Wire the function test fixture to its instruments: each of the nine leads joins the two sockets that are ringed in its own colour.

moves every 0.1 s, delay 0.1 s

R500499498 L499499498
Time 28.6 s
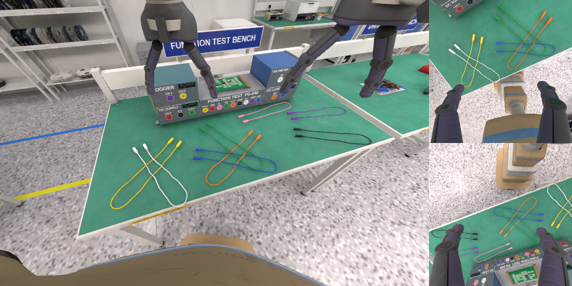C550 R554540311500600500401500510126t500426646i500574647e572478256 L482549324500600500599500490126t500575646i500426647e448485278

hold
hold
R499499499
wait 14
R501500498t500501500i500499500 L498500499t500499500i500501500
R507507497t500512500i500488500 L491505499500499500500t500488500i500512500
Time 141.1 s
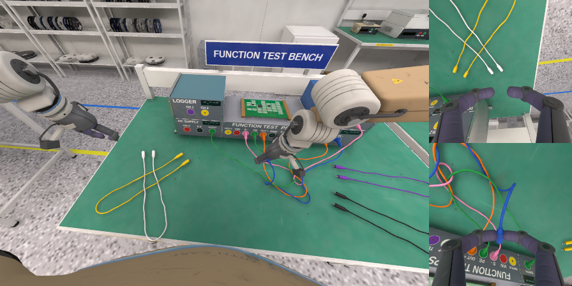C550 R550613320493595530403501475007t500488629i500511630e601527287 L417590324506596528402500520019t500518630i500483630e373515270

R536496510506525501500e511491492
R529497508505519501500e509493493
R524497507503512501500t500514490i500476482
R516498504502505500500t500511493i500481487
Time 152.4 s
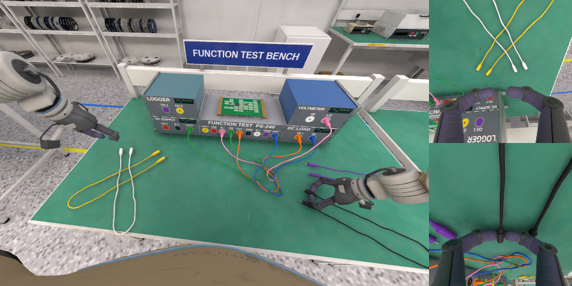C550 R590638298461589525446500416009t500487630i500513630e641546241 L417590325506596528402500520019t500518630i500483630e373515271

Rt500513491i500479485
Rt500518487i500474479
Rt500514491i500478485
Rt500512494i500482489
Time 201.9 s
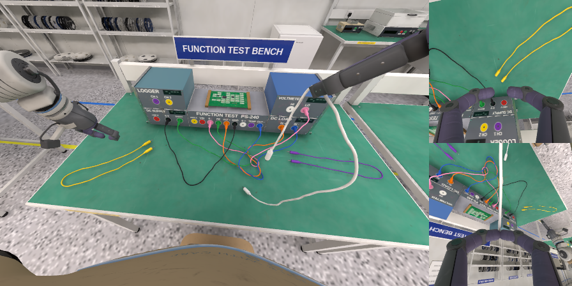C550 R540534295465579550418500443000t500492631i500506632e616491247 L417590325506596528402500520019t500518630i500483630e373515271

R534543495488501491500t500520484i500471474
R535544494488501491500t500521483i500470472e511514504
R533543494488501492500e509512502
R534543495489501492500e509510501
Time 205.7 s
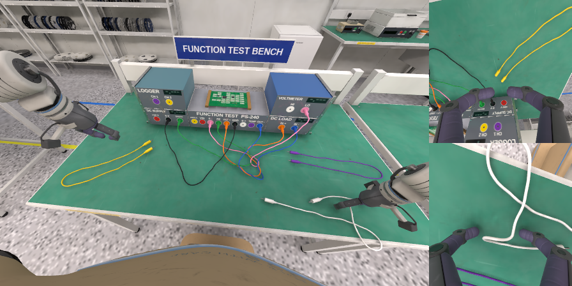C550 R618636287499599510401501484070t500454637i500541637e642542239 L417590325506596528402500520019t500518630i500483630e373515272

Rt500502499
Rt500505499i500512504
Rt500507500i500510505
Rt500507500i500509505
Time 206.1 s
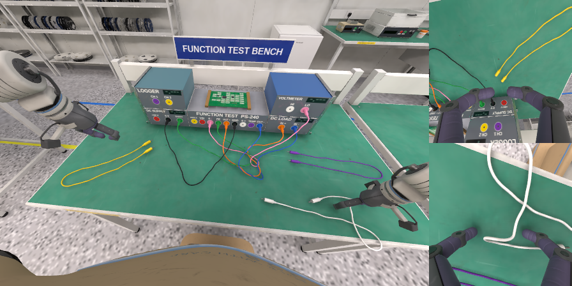C550 R618637287498599510401499484073t500454636i500544637e642542238 L417590325506596528402500520019t500518630i500483630e373515271

Rt500506501i500508505
Rt500502503i500508505
Rt500500503i500508505
Rt500499503i500507505
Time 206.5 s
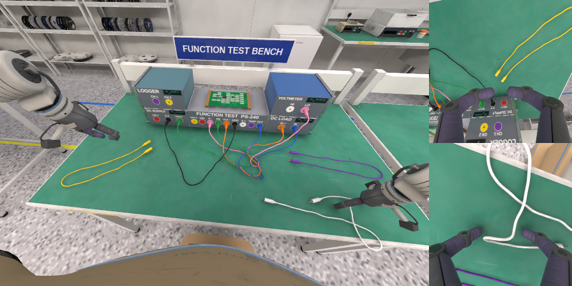C550 R618636287497599510401498484065t500462637i500543639e642542238 L417590325506596528402500520019t500518630i500483630e373515272

R499506498t500499503i500506505
R500503498i500506504
R500499498t500499502i500505503
R500494498t500498501
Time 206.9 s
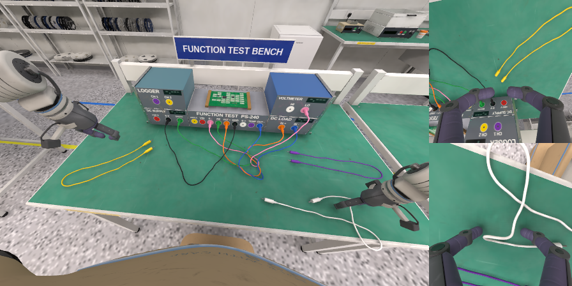C550 R618636287497599510401499484064t500461640i500542642e642542238 L417590325506596528402500520019t500518630i500483630e373515272

R499486498t500499500i500504502
R499478499t500500499i500498499
R499475499i500493497
R499474499
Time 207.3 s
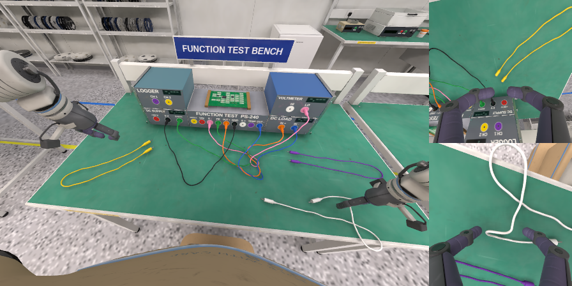C550 R618631287498599510401500484069t500460640i500546644e642541236 L417590325506596528402500520019t500518630i500483630e373515271

R499479499i500496498
R499489499
R500496499i500499499
hold
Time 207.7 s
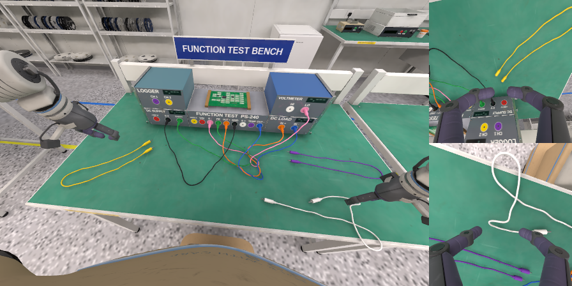C550 R618623287499599510401500484062t500460640i500539641e642539235 L417590325506596528402500520019t500518630i500483630e373515271

hold
R499499499
R499498499t500502498i500496494
R495491500t500510492i500488490
R490483500500499501500t500511491i500489492
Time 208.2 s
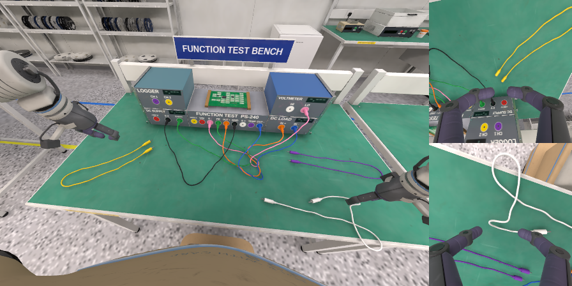C550 R618623287499600510401500484057t500462638i500536637e642539235 L417590325506596528402500520019t500518630i500483630e373515271

R480482500500493502500t500508493i500490496
R470486501501486504500t500504497i500489499
R458490502502479506500t500502499i500495499
R448493502503474508500t500503500i500495500e495492518
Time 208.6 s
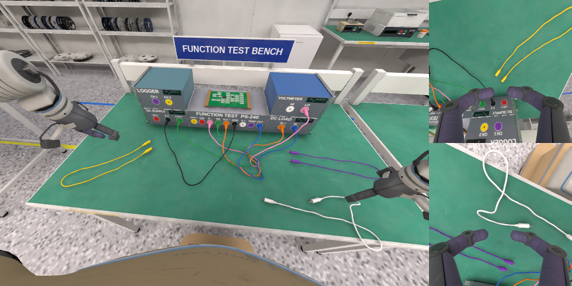C550 R608616288494599510404497471033t500472630i500522631e642537237 L417590325506596528402500520019t500518630i500483630e373515271

R442495502505472508500t500508500i500496500
R440496503506471508500t500505500
R438497503507470509500t500504500i500498500
R439497503508471509500t500503500
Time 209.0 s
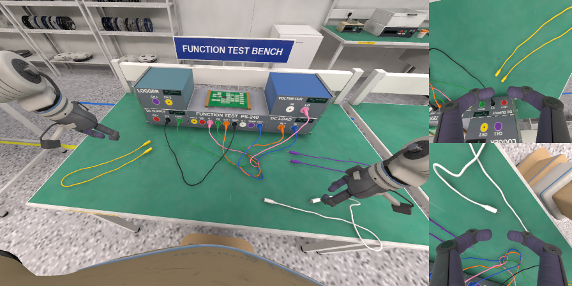C550 R584615289479597511424491435022t500479630i500518631e639535247 L417590325506596528402500520019t500518630i500483630e373515271

R439498503509472509500t500501500e486499531
R441501504510473509500t500501499i500496498e483503532
R451510502510476508500t500501500i500499500e486511526
R464519501509480507500i500501500e491519518
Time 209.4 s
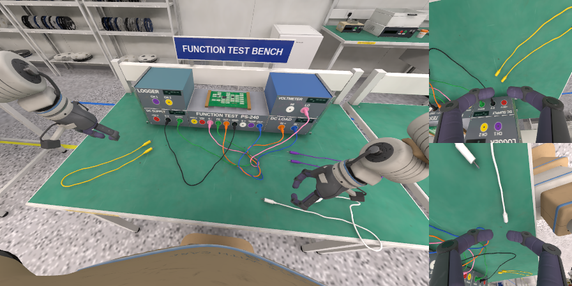C550 R559616291463592512457494410019t500481630i500516630e633535260 L417590325506596528402500520019t500518630i500483630e373515271

R479523500507486506500t500501500i500502501
R492521500505492504500
R499513499
hold
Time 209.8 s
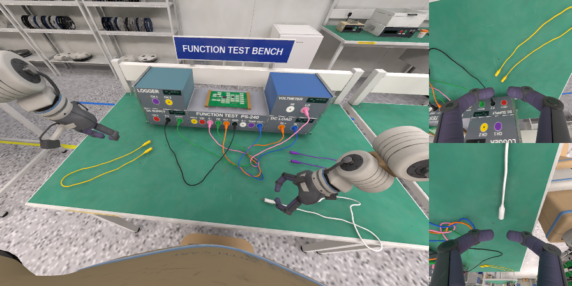C550 R551624291455589512474499403019t500482630i500517631e630542265 L417590325506596528402500520019t500518630i500483630e373515271

hold
R500499499
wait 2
R500499499
R499499500
hold
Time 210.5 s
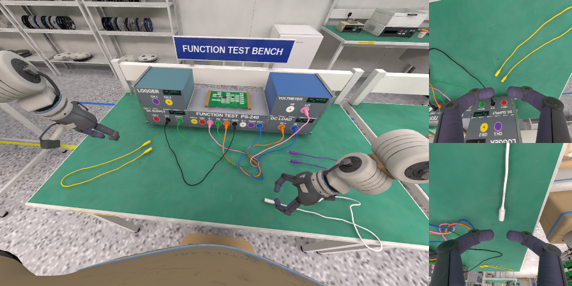C550 R551625291455589512474500404019t500482630i500517631e630543265 L417590325506596528402500520019t500518630i500483630e373515271

hold
hold
R499510498500501500500
R499521497500502500500
R499526497500503500500
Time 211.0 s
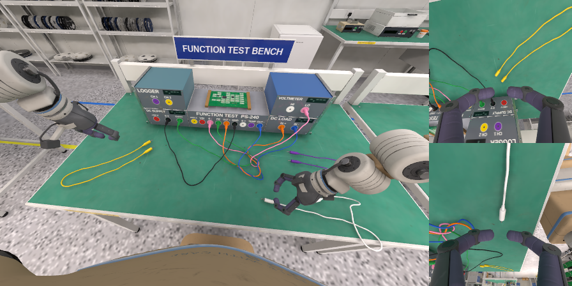C550 R550626291455589512473500404019t500482630i500517631e630544265 L417590325506596528402500520019t500518630i500483630e373515271

R500523498
R500519498
R500514498501501500500
R501507499
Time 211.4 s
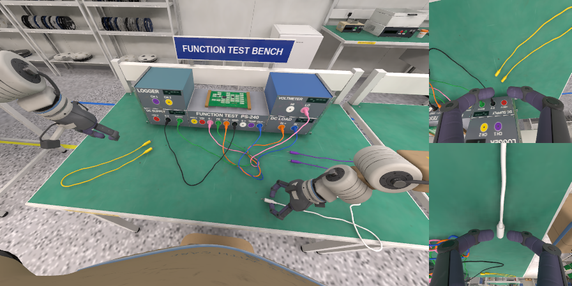C550 R550636291456589513471499404019t500482630i500517631e629551266 L417590325506596528402500520019t500518630i500483630e373515271

hold
Rt500500501
hold
Rt500504501i500496501
hold
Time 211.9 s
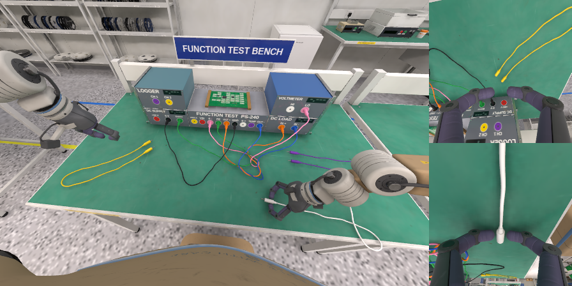C550 R550638291456589514470500405018t500482629i500517630e629552266 L417590325506596528402500520019t500518630i500483630e373515271

Rt500504501i500496501
Rt500503500i500495500
Rt500503500
Rt500504497i500490495
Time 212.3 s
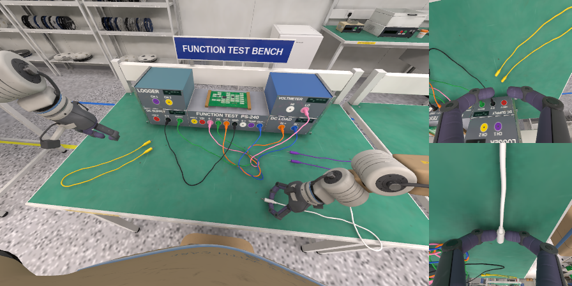C550 R550638291456589514470500405010t500487630i500513630e629552266 L417590325506596528402500520019t500518630i500483630e373515271

Rt500511492i500480487
Rt500516488i500473479
Ri500474480
Rt500518488i500473479
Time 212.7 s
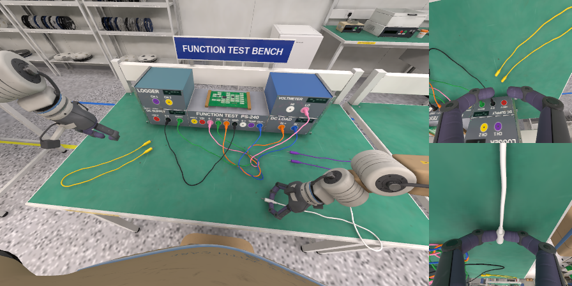C550 R550638291456589514470500405007t500488629i500512629e629553266 L417590325506596528402500520019t500518630i500483630e373515271

R500499499
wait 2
R500498498
R500495498
R500487499t500516489i500474481
R500479499500501500500t500513492i500478485
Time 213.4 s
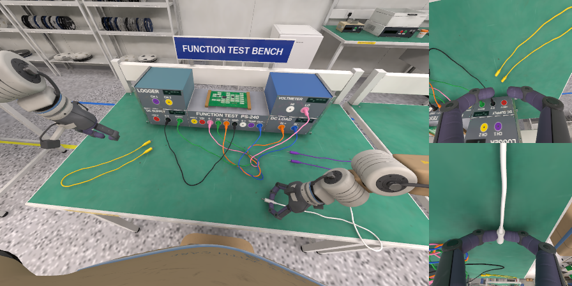C550 R550638290456589514470500405007t500488629i500512630e629552265 L417590325506596528402500520019t500518630i500483630e373515271

R500474500498507500500t500509495i500483490e500480503
R500472501496515500500t500507496i500486492
R499465510494523500500t500508495i500484491
R498456520493529500500
